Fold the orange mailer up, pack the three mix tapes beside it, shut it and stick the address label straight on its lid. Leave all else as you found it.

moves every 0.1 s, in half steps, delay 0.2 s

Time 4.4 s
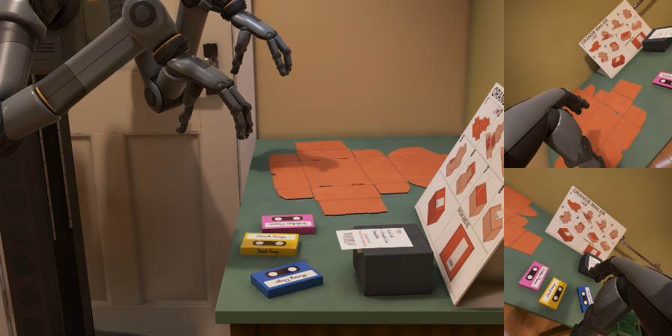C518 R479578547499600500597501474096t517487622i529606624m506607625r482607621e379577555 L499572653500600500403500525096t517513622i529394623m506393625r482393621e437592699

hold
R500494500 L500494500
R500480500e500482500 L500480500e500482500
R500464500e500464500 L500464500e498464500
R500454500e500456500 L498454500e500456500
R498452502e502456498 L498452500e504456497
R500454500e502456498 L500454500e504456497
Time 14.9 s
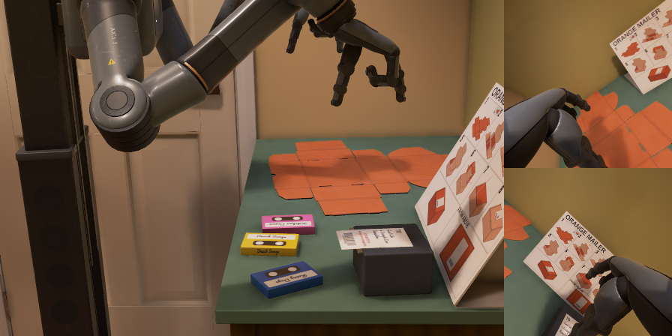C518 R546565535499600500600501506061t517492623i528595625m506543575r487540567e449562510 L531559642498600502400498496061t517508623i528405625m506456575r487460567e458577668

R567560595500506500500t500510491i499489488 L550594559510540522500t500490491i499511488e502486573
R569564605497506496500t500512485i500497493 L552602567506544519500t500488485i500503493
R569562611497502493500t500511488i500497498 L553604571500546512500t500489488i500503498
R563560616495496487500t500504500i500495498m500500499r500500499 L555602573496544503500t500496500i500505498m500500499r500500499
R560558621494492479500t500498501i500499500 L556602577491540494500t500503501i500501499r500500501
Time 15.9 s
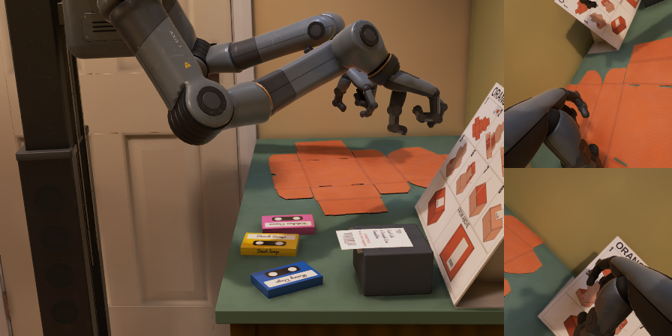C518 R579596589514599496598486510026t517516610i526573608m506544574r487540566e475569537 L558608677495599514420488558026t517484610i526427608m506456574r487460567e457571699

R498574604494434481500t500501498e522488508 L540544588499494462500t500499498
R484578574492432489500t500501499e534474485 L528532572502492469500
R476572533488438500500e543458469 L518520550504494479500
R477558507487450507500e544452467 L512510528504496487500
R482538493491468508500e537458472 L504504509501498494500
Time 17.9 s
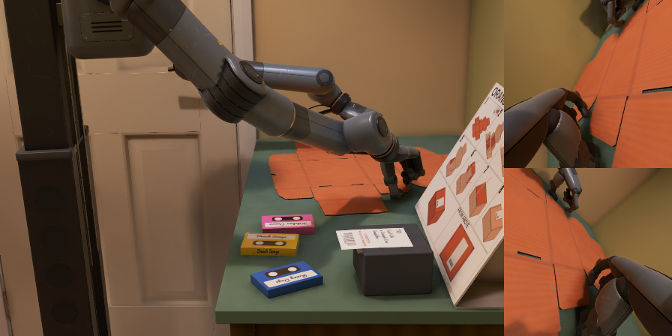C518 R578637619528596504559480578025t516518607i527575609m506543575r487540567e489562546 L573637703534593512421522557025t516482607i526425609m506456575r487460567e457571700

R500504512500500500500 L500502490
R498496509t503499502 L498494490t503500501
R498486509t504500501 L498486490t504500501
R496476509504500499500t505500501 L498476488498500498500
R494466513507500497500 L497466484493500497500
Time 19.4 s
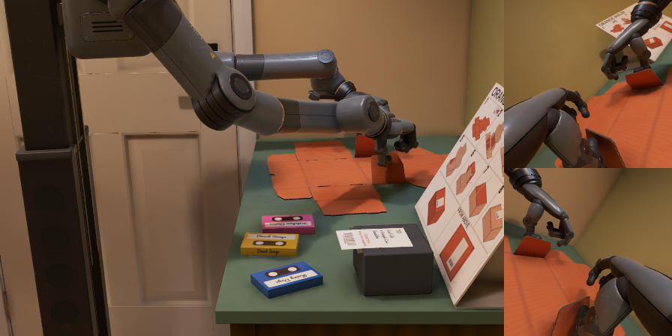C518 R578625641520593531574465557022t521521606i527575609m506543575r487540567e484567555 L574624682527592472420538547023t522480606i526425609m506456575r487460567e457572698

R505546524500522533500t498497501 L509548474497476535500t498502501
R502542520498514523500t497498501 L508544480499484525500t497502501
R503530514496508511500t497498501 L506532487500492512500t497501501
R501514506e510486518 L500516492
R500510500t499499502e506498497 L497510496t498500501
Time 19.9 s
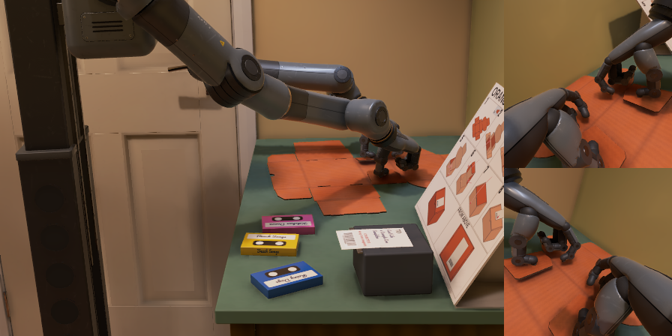C518 R578636646499596529591489541025t519518607i527575609m506543575r487540567e488562576 L576635675504596471405513529026t520483608i526425609m506456575r487460567e466570690

R502494491498498498500e503508473 L499494506504502499500
R502476479493492497500t500497502e500514449 L498476521508506498500
R503454455484480489500t500498501e505512422 L497454545517518493500
R500444435477470484500e509504409 L490442565526530487500t499500500
R494454438479472486500t500501500e504498426 L491450559524528487500t500500499
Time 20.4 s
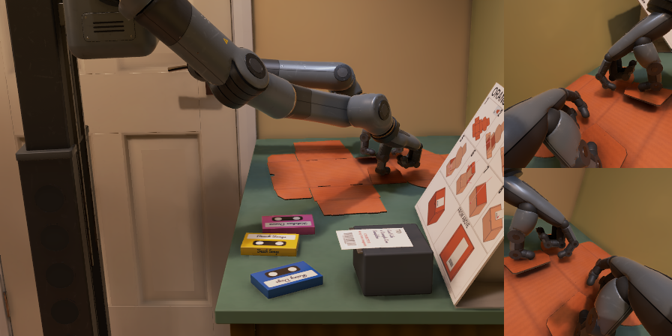C518 R579633644498597523589491544026t517517608i527575609m506543575r487540567e490561572 L576633677503597476406510532026t517483608i526425609m506456575r487460567e466570691

R495468456484478489500t500501499e502496449 L494468542517522493500
R500486478491488496500 L498486523509512496500
hold
R502500500500498500500
hold
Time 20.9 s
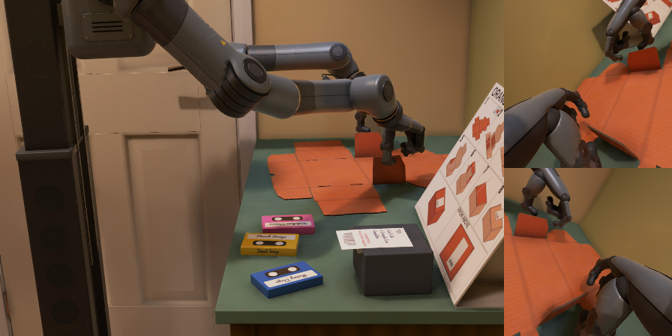C518 R579624632505599509578491561025t517517608i527575609m506543575r487540567e491562556 L574623689508599491415511551026t517483607i526425609m506456575r487460567e464567701

hold
hold
R491486496 L491488504500502500500
R476476492498498498500 L477476507502502500500
R449474488495494495500 L449474508506506497500
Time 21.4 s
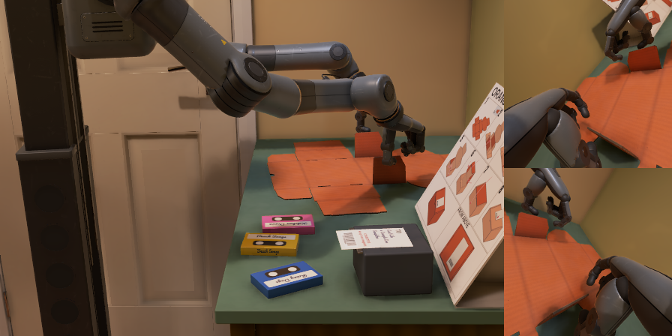C518 R579624632505599509578491562025t517517608i527575609m506543575r487540567e491561555 L574623689508599491415511551026t517483607i526425609m506456575r487460567e464567701

R423478482493490493500 L422478507507510495500
R402490478492488491500 L402492509509512492500
R391502476492486491500 L392504509509512492500
R389514473492486491500 L389514514511510492500
R390522470494486489500 L389522518512506488500e378504501
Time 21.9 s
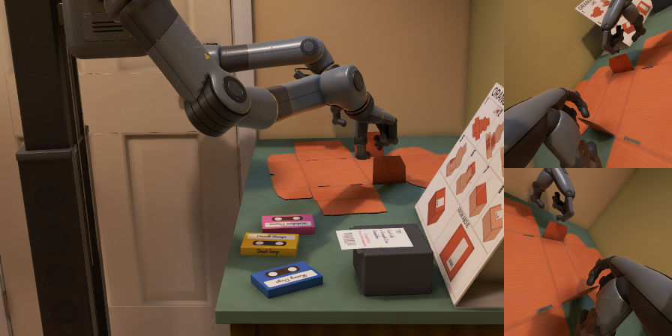C518 R560619627510599504572490568025t517517608i527575609m506543575r487540567e482566543 L555618692512599497420511558026t517483607i526425609m506456575r487460567e447570707

R396532467497488486500 L394532523511498484500
R401540462499488484500 L399540528510492480500
R409544463501490485500 L408546528508492480500
R424544468502492487500 L423546525507492482500
R453544481500494492500 L454544517506494489500
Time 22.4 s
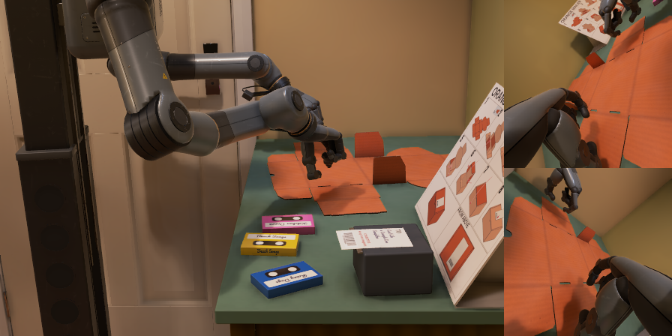C518 R532626618523597502562484577025t517517608i527575609m506543575r487540567e458572527 L527626698527596507422517560026t517483607i526425609m506456575r487460567e413571706

R482538491 L481538508503496495500
R498524498 L496524503
R502508500500500500500
hold
hold
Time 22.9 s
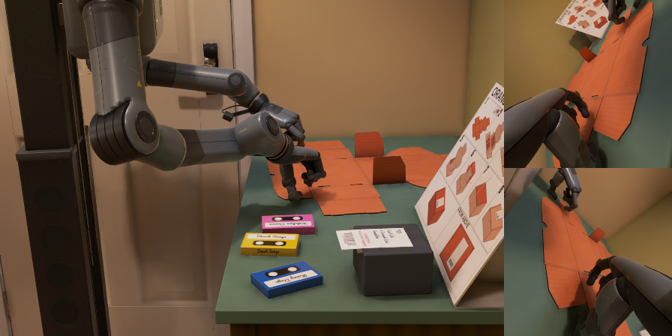C518 R523635614528596504558480579025t517517608i527575609m506543575r487540567e444573524 L518634701533594512421521557026t517483607i526425609m506456575r487460567e401568703

hold
hold
R500510502 L501508494
R499518506 L500514488
R498518511 L501514485
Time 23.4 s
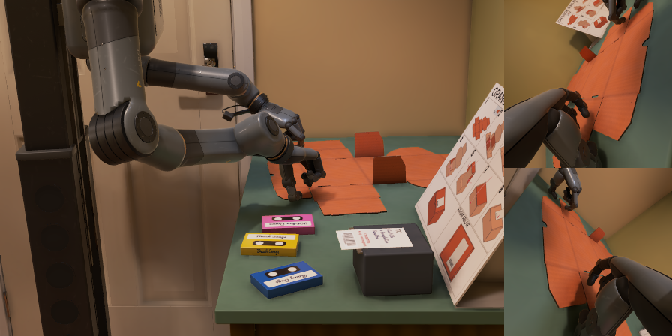C518 R523635614528596504558480579025t517517608i527575609m506543575r487540567e444573524 L518634701533594512421521557026t517483607i526425609m506456575r487460567e401568703

R499512515 L501512484e503508485
R497510517 L500510482500502500500e501508484
R499508516t502500501 L501508484t502500501
R500502512t503500501 L500500488
R498494509 L498494490
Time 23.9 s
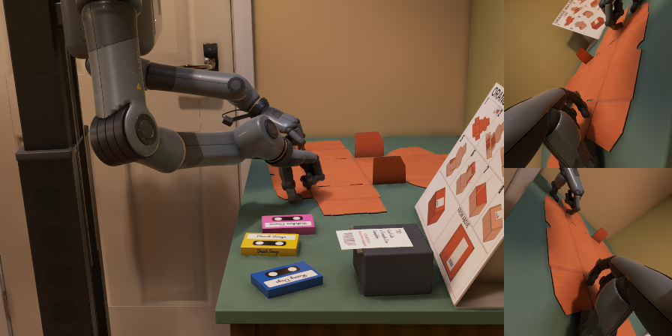C518 R523637617528596504558480579025t515518607i527575609m506543575r487540567e444575528 L518636697534593512421521558025t515482607i526425609m506456575r487460567e402570700

R498486509t504500501 L498484490t504499501
R496476509504500497500 L496474489496500499500t504499500
R494466513507500497500t504502499 L495468485493500495500t505498499
R495462517512500498500e498498492 L496462480491500494500t505497498
R495456525518500497500t505503498 L499458472482502493500t506496498
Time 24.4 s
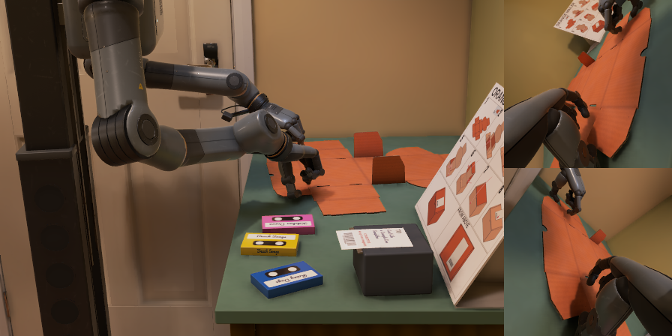C518 R523634618529596504558480579027t516515609i527575609m506543575r487540567e444575528 L518632696534593511422522558028t515485609i526425609m506456575r487460567e400570699

R495456536522500498500t506504498 L501460463474504493500t506496498
R494460552531502500500t506505498 L501468455465508499500t507496498
R497472566536510505500t507504499 L505482450458512506500t508496499
R501502569532522516500t507503500 L507502442460506514500
R506528562524532528500 L510522437465496521500
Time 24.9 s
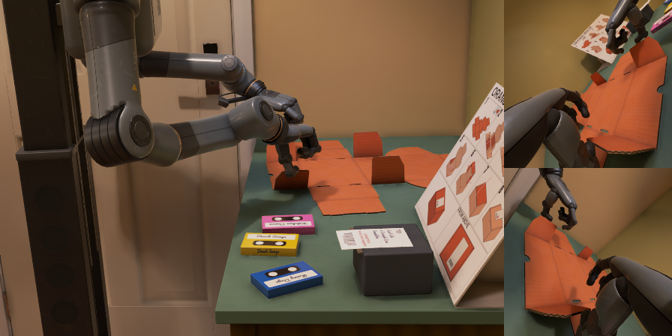C518 R522621627530593522558463573024t516519606i527575609m506543575r487540567e442575527 L518621687538592490426537556023t516480606i526425609m506456575r487460567e398565705

R509540547511536537500t502497501 L514536446476482531500t502503502e526538458
R508538531502532540500t500498501 L513536463488474541500t500503502e527542442
R507544525501526538500t499498501e528506550 L510546469494472542500t499503501
R507546523500522533500t498498501e546500526 L511550471497476535500t498503501
R506540519498514521500t497498501e545498510 L508544480498486523500t497502501
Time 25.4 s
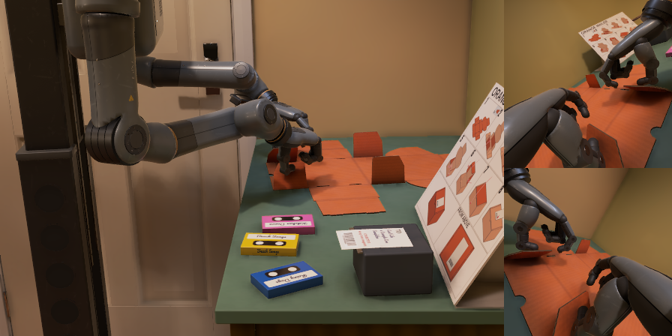C518 R523629640509595529585477548023t522520607i527575609m506543575r487540567e436582549 L520628674515595472411525537024t522481607i527425609m506456575r487460567e405571700

R503530514498506511500t497498501e535498501 L506532487500494512500
R499516506t497499500e518500499 L501516494t497500500
R498510500498500500500t498499501e506500499 L497508496502500502500
R500494492496498499500 L499492506504502499500t498501501
R502474479493492495500 L500472520507506497500
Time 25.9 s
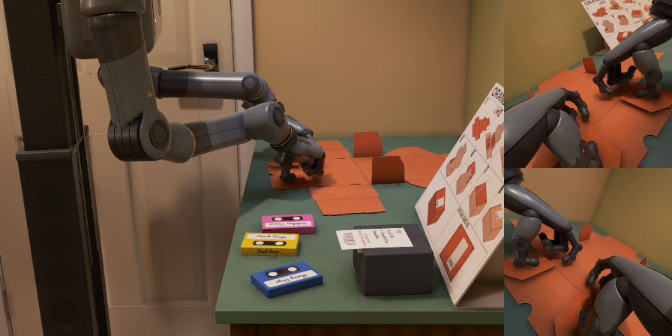C518 R523636644498596528591490540024t517519607i527575609m506543575r487540567e446582552 L520635670503596472405511528025t518482607i526425609m506456575r487460567e411576692

R501452455486480489500t499498501 L495452546517518493500
R498444435477470484500t499499501 L490444565526530489500
R497454442477472486500 L491454559524530487500t500499500
R500468457484478489500t500501499 L494470542517522491500
R502484477491486496500t501501499 L498486523509510496500
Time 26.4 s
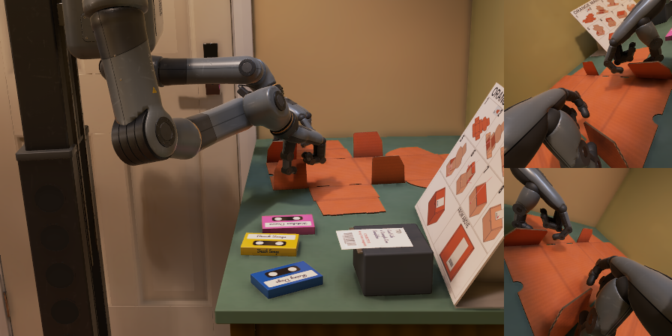C518 R523627633503599514583490555026t517516608i527575609m506543575r487540567e449579541 L519625681505599487411511545026t517483608i527425609m506456575r487460567e409572701

L502496508
hold
hold
hold
hold
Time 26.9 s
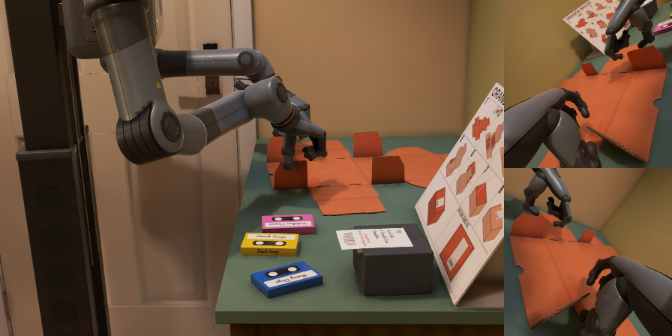C518 R523624628505599509578491562025t517517608i527575609m506543575r487540567e453576534 L519623685507599492415511551025t517482608i527425609m506456575r487460567e409569707

R498498502492490491500t500505500i500496500 L498498498509512492500t500495500i499505500
R497496505484476481500t500510500i499490500 L497496496519524484500t500490500
R495494505474462470500t500502500i500498500 L495494495528536476500i499505500
R493494507468452463500t501507498i500494498m500500498r500500498 L495496493537546470500t500498500i499505500
R493502507466450462500t500499500i500497500m500501500r500501500 L495502493540550466500i499505500
R493508507466450464500t500501500i500496501m500500501r500500501 L495508495538550466500t501501500e491474526
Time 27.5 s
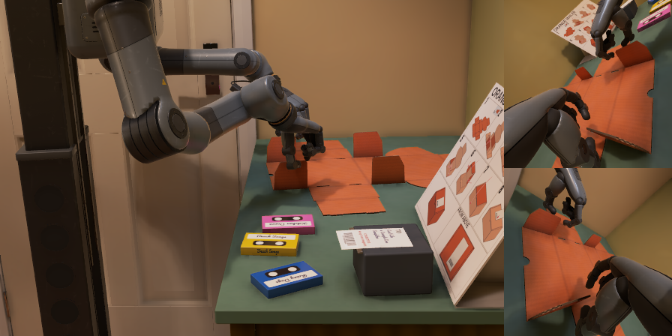C518 R523623629517598499565489576016t517524608i526569609m506543575r487540567e457575532 L519622685518598502426512566015t517474608i526430609m506456575r487460567e407566711

R495512505472458471500t500501501i500498501m500500501r500500501 L495512495531542473500t501498499e494478522
R496510503479470478500t500503500 L495512497523530481500t500500499i500502499e498484519
R498506502489484488500t500504499i500495498m500500499r500500499 L498506498512514489500t500496498i500505498m500500498r500500498e498490511
Rt501510496i499489495m500500497r500500497 Lt499500500i500501500m500501500r500500499
Rt499500500i500499500m500500501r500500499 L500500500500500500500t500497499i500502499m500500499r500500499
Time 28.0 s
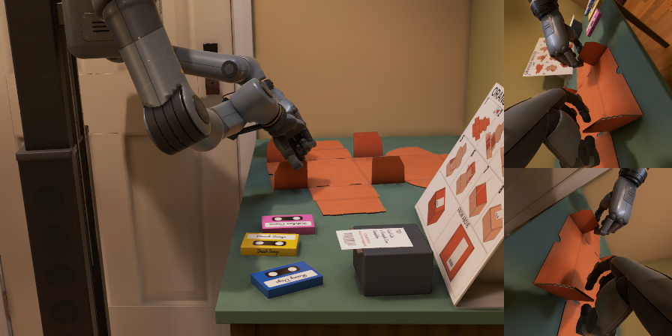C518 R523624630549586487527500596012t518526608i526565609m506544575r487540567e466570530 L519623684548586519461502592012t518474607i526436609m506456575r487460567e406560717

Rt499498501i500505502m500500501r500500501 Lt500500501i500497501m500500501r500500501
hold
Rt500501501i500497501 Lt500498501i500503501
Rt500504500i499496500 Lt500495500
Ri499495500 Li500505500
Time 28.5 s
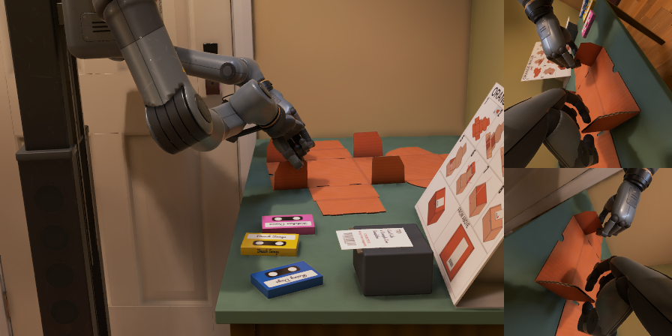C518 R523624630551585487525500597008t517529607i525563608m506544575r487540566e466570530 L519624684549585519462501593009t517472607i525437608m506456574r487460566e406559718

Rt500504500i500495500 Lt500496500i500505500
Li500505500
Rt500502500i499495500 Lt500498500i500505500
Rt500503500i499495500 Lt500497500i500505500
Rt500503500i500495500 Lt500496500i500505500
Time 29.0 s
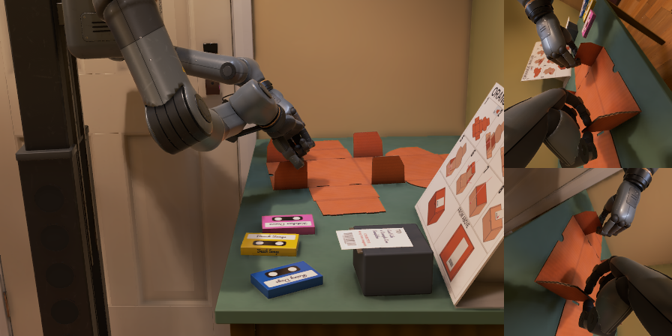C518 R523624630551585487525500597001t517533608i525557609m506544575r487540567e466570530 L519624684549585519462501593001t517467608i525443609m506456575r487460567e406559718

Rt500504500 Lt500496500
Rt501503498i500496497 Lt501496498i500504497m500500499r500500499
Rt502510494i499490493m500500497r500500497 L500500500t502489494i499510492m500500497r500500497
Rt503516490i499485488 Lt503483489i499516487
Rt503517490i499484488m500500497r500500497 Lm500500497r500500497
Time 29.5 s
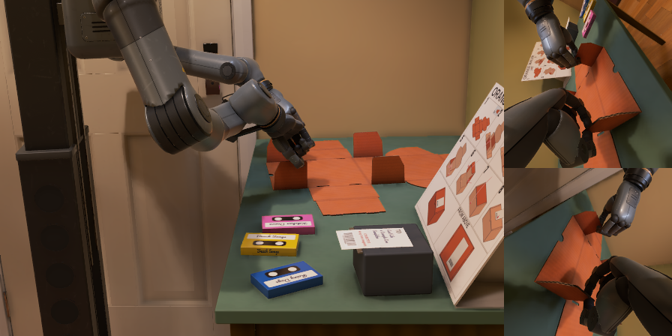C518 R523624630551585487525500597000t517536608i524552609m506544575r487540567e466570530 L518623684549585519462501593000t517464608i524448610m506456574r487460566e406559718

R500500498t503517491m500500497r500500497 Lt504483490i499517487m500500497r500500497
Rm500500497r500500497 Lt504483490m500500497r500500497
Ri499483488m500500497r500500497 Lm500500497r500500497
Rm500500497r500500497 Lm500500497r500500497
hold
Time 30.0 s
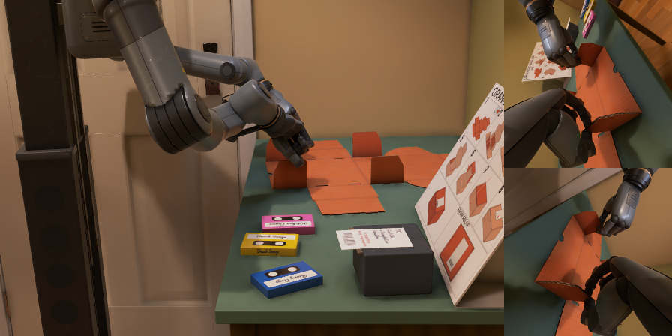C518 R523624630551585487524500597000t517537607i524552609m506544569r487540561e466570530 L518623684549585519462501593000t517463607i524448609m506456569r487460561e406559718

Rm500500497r500501497 Lm500500497r500499498
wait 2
R506500497503500516500m500501498r500501499 L505498503497500515500m500499498r500499499
R509500496507498533500 L509498504490502531500
R516500497508498541500 L515498505485502540500
R522502496509498547500 L520500506484502546500
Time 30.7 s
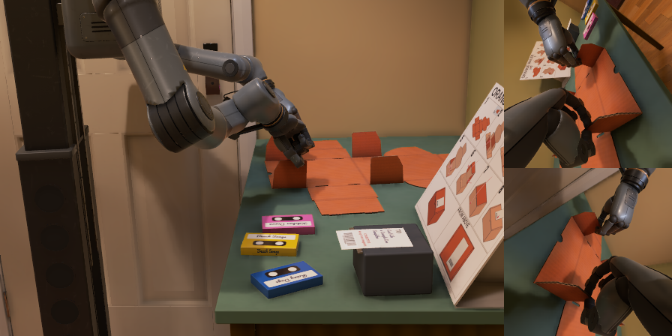C518 R523624630547588489524499597000t517537607i524552609m506544565r487542557e468569529 L518623684546587517462501593000t517463607i524448609m506456565r487459558e408559719

R524504495510498549500 L524500506483502546500e587500516
R526506495508498549500 L524502506483504546500
R527512495508496549500 L527506505483504546500
R536518495507494547500 L534510506485506548500
R542524496506494544500 L540516506486508543500
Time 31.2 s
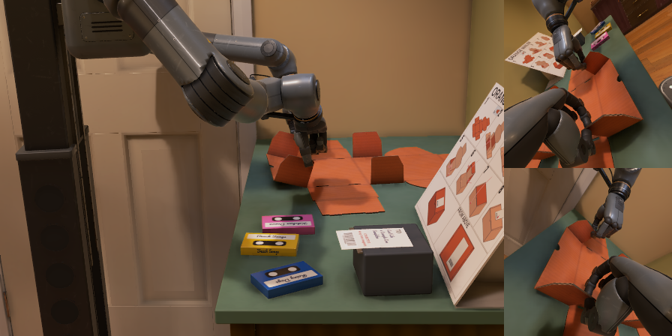C518 R527624631503600499521500598000t517537607i524551609m506545564r486542557e483558528 L522624684505600500465501594000t517462607i524448609m506455564r487458557e429557726

R544528497505492538500 L542522504489510537500
R539534501503490526500 L539526503492510524500t503485492r500499499
R533536502501490514500 L533528502498510511500
R522534500499492504500 L525528501501508504500
R516532497500492500500 L516524501500506500500
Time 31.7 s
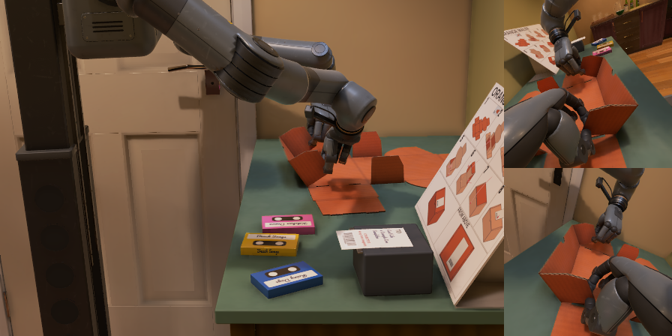C518 R536629631471596504514500599000t516537607i524551608m506545564r486542557e496552539 L532629685473596491472501596000t516462607i524449609m506455564r486457557e456558719

R509522496 L508516500502504498500
hold
hold
hold
R501506496t502509496i499491495 Lt502491496i499509495
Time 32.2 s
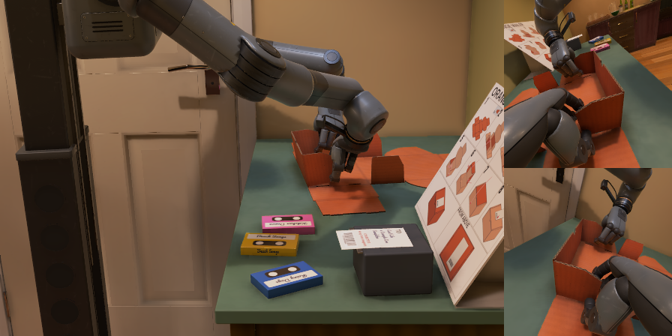C518 R539634632470595504510499599000t516537607i524551608m506545564r486542557e497553547 L534634685472596493476500597000t516462607i524449608m506455564r486457556e464559714

Rt500499500i500499500 Lt500501500i500501500
Ri500501500 Li500499500
Rt500498500i500502500 Lt500502500i500498500
Rt500498500i500503500 Lt500502500i500497500
Rt500497500i500503500 Lt500503500i500497500
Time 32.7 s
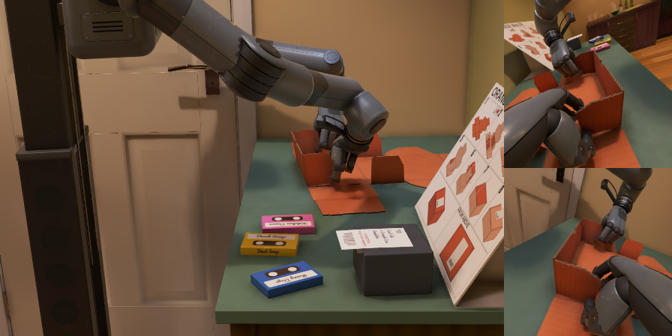C518 R539634631470595503510500599000t516536607i524552609m506545564r486542557e497553547 L534634685472596493476500597000t516464608i524448609m506455564r486457556e463559714

Rt500492501i501510500m500499505r500499504 Lt501508500i501490500m500501504r500501504
Rt500490501i501512500m500498507r500498506 Lt501509500i501488500m500500506r500503506
Rt501494501m500499507r500498507 Lt501506500m500500506r500502507
Rt501498500m500500506r500499506 Lm500500506r500501506
Lm500501505r500500504
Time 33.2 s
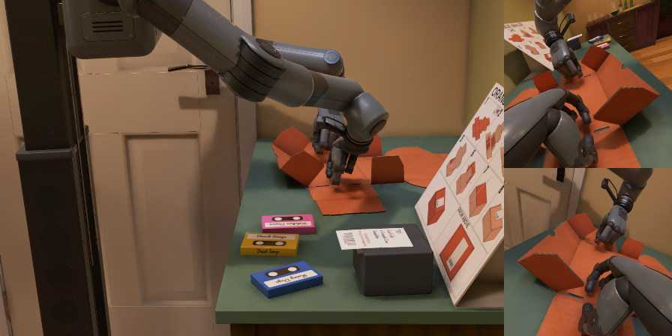C518 R539634631470595503510500600010t516527608i525563609m506543569r487541561e497553547 L534634685472596493476500597010t517473607i525436609m506456568r487459561e463559714

Ri500501500m500501503 Lm500501504r500500503
R500494500r500500501 L502494500
R502482500m500500501 L502482500m500500501
R514468499500502498500 L513466502
R529454501499504496500e516474489 L527452505502496498500
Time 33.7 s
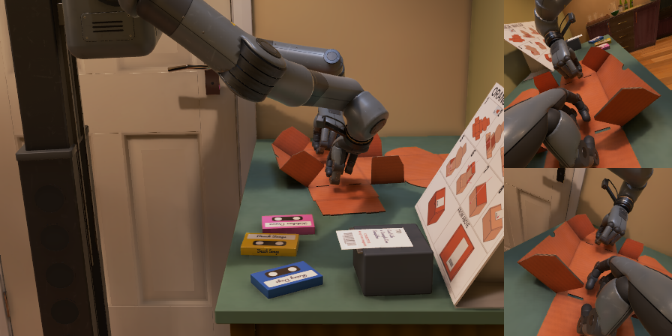C518 R539634631470595503510500600013t517526608i526567609m506544575r487540566e497553547 L535633685472596493476500597012t517474607i526434609m506457574r487460566e463559714

R547454501498508492500 L548454507502490491500
R566468505495514485500 L567472507505486485500
R577486507495516483500 L574490506507484484500
R579494509497514484500 L579496507505484485500
R571500507498510488500 L570502505504488489500
